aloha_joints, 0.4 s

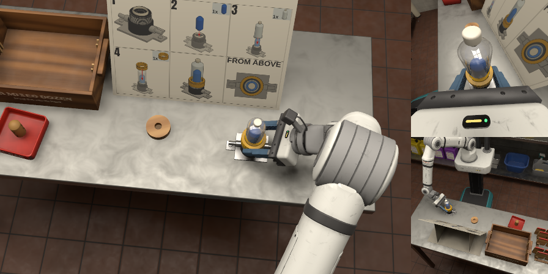R joints 24 55 102 -113 -59 27, 592 -49 55, 23 76 -61, 96 -29 0, 58. Torso joints 606. Camera 139 58 1192, 37 0 -93, 2 -100 0
[0.425, 0.952, 1.785, -1.975, -1.022, 0.477, 0.52, 0.606]

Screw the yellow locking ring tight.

[0.385, 0.858, 2.109, -1.205, -0.841, 0.208, 0.48, 0.606]
